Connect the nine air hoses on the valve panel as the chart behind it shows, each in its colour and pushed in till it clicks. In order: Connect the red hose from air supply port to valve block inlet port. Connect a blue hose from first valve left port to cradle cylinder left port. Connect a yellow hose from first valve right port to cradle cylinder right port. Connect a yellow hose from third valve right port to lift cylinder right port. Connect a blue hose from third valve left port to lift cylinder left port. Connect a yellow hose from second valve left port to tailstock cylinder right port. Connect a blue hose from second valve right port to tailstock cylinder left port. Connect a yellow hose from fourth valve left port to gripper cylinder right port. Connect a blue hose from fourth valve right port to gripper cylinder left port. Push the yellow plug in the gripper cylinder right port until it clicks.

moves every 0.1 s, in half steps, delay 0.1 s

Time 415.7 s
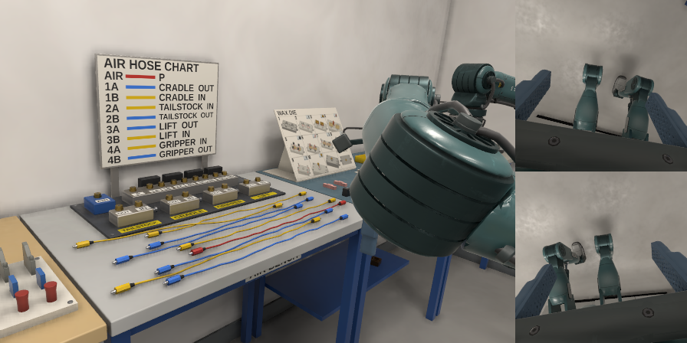C515 R608554447500600501565499576110e677512475 L553564388501600501565499576110e531519317

hold
R500496500 L500496500
R500488500e500488500 L500488500e500488500
R500474500e500474500 L500474500e500474500
R500464500e500464500 L500464500e500464500
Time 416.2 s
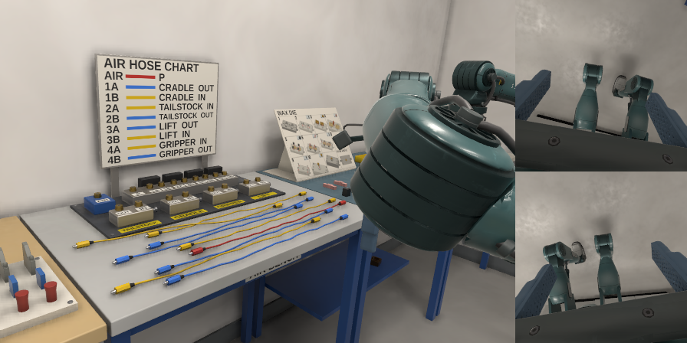C515 R608551447500600501565499576110e677509474 L553561388501600501565499576110e531517317

R500456500e500458500 L500454500e500458500
R500448500e498454498 L500448500e502454500
R500454500e500458500 L500454500e500458500
R500460500e500460500 L500462500e500460500
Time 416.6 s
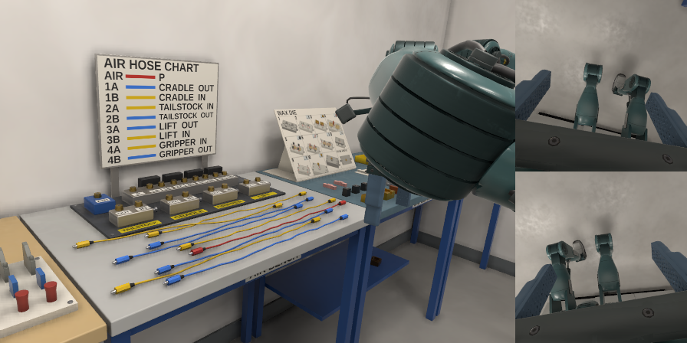C515 R608540447500600501565499576110e677500474 L553550388500600501565499576110e532507317

R500462500e500460500 L500462500e500460500
R500460500e500460500 L500460500e500460500
R500460500e500460500 L500460500e500460500
R500460500e500460500 L500460500e500460500
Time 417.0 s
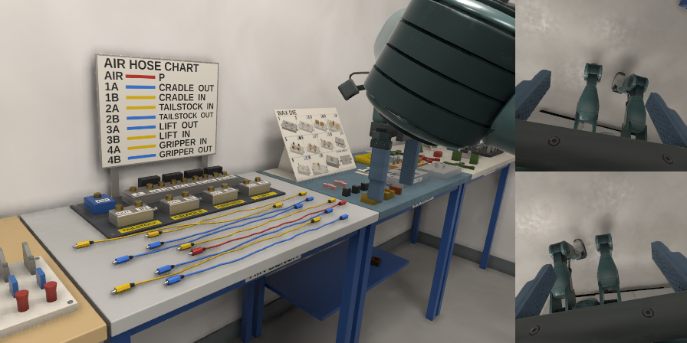C515 R608532447500600501565499576110e677493474 L553542388500600501565499576110e532500317

R500460500e500460500 L500460500e500460500
R500462500e500460500 L500462500e500460500
R500462500e500460500 L500462500e500460500
R500462500e500462500 L500460500e500460500
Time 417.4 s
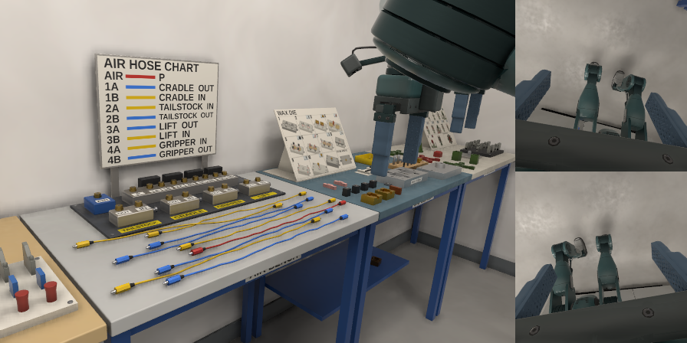C515 R608522447500600501565499576110e677482474 L553532388501600500565499576110e532489317

R500462500e500462500 L500462500e500462500
R500462500e500462500 L500462500e500462500
R500466500e500464502 L500468500e498464500
R500478500e502470502 L500478500e498470500
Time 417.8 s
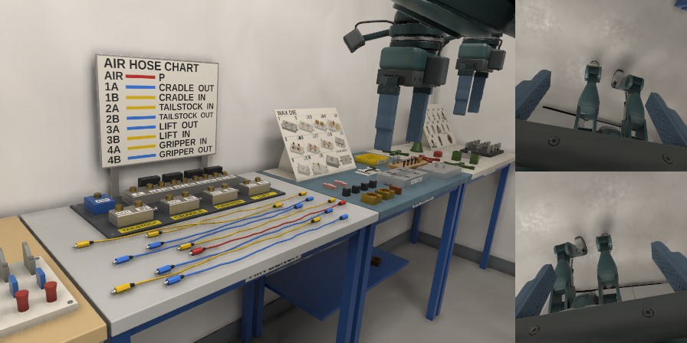C515 R608515447500600501565499576110e677476474 L553525388500600501565499576110e532483317

R500492500e502484502
L500498500
hold
hold
hold
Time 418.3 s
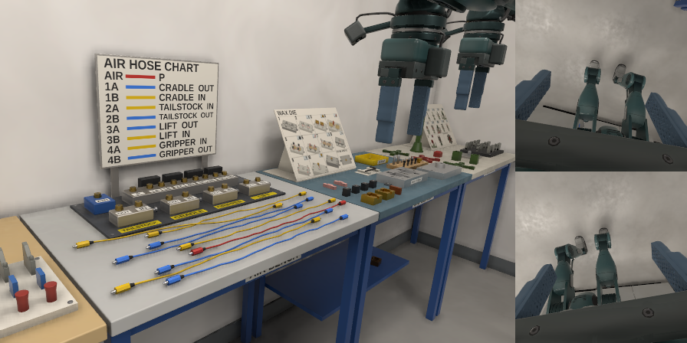C515 R608513447500600501565499576110e677472475 L553523388501600501565499576110e531479317

hold
B504500500
B510501499
B519501498
B527502497
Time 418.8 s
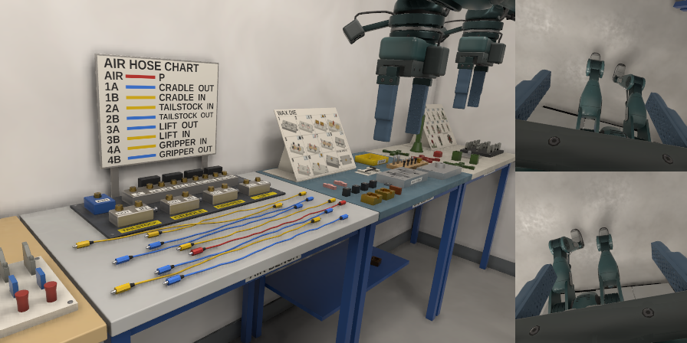C515 R607513448500600501565499576110e676472476 L552523389500600501565499576110e530478318

B534502496
B541503495
B548503494
B553503494
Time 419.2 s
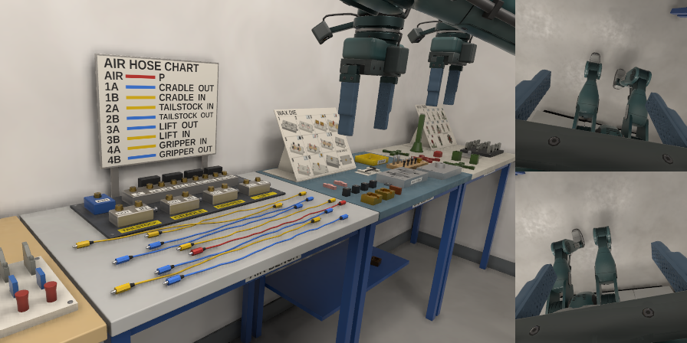C515 R597513457500600501566499575110e666472484 L540523399500600501566499575110e518478328

B557503493
B561504493
B565504493
B568504492
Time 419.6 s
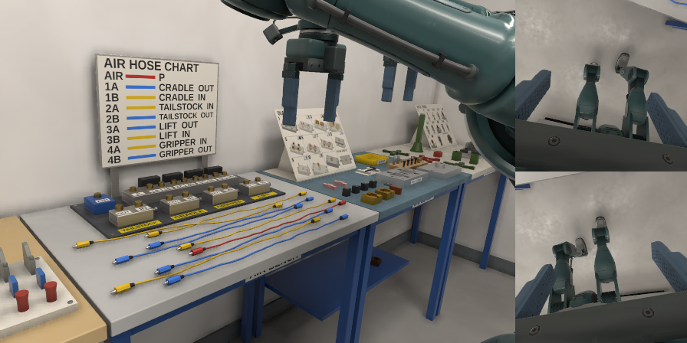C515 R576513476500600501568499573110e643472504 L518523419500600501567499574110e491478351

B569504492
B569504492
B568504492
B566504492
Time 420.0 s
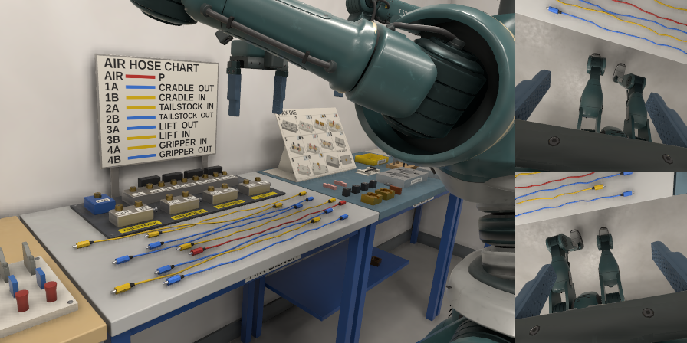C515 R557513494500600501569499572110e627472518 L498523438501600500569499572110e473478369

B565504493
B561504493
B557504493
B552503494
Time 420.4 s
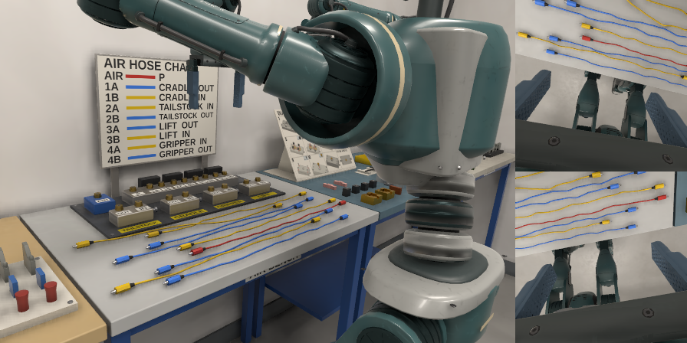C515 R537513514500600501571499570110e608472536 L477523459501600500571499571110e450478390

B547503495
B540502495
B533502496
B526502497
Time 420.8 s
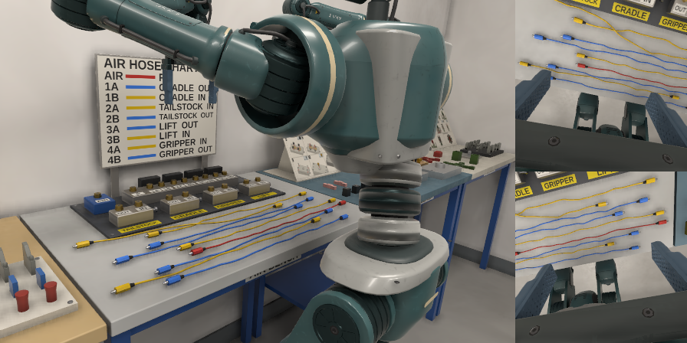C515 R523513529500600500572499569110e594472549 L462523475501600500572499570110e434478406

B519501498
B510501499
hold
hold
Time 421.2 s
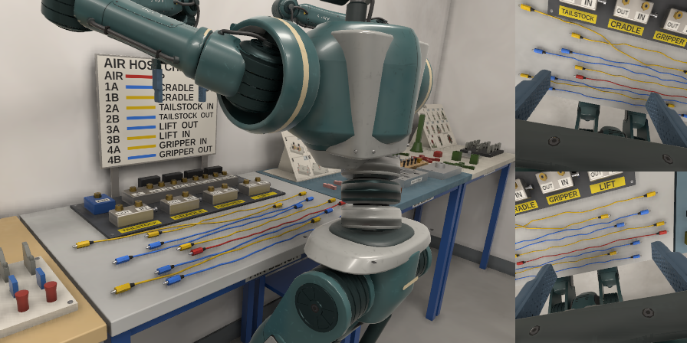C515 R517513535500600500573499569110e589472555 L455523482501600500572499569110e427478413

hold
R500500502
hold
hold
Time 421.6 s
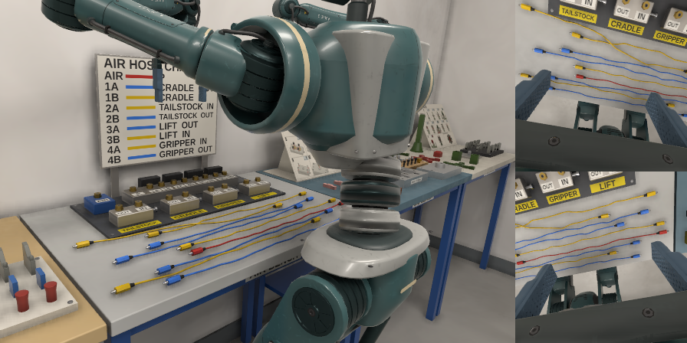C515 R517513534500600501573499569110e589472554 L456523481501600500572499569110e427478413

hold
hold
L504502500500500498500
L512504503501498494500
L522506505503498488500
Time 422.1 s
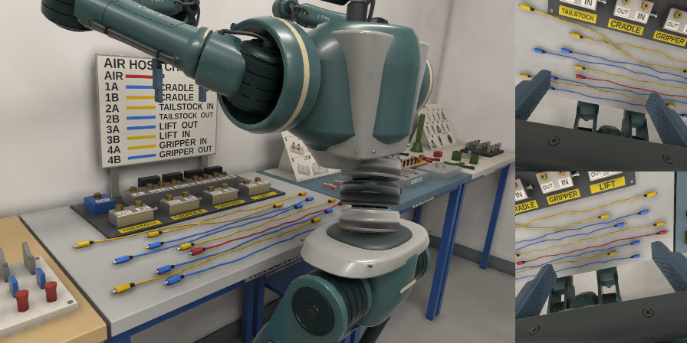C515 R517513534500600501573499569110e589472555 L456523481501600501572499569110e427479413

L534508506504496484500e499502496
L543508507505494478500e500498496
L553506511505492472500e499502496
L561506510506490468500e497508496
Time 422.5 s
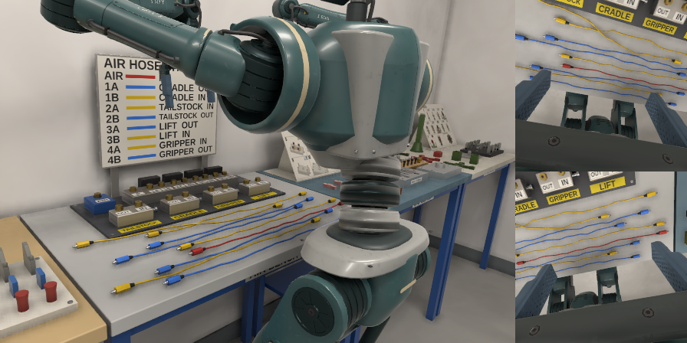C515 R517513534500600501573499569110e589472555 L463525483513599503569489571110e427479413

L571502511507486463500e497510494
L577496513505482456500e497510494
L581490514504480452500e497510494
L585480514500476448500e497510494
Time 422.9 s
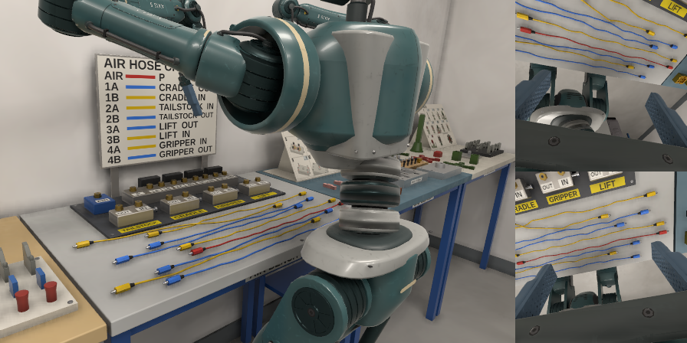C515 R517513534500600501573499569110e589472555 L481525485543590511552465578110e426481411

L585470516497470445500e497510494
L580462522493466441500e495514491
L573454525490462436500e495516491
L561446532484456434500e495514489
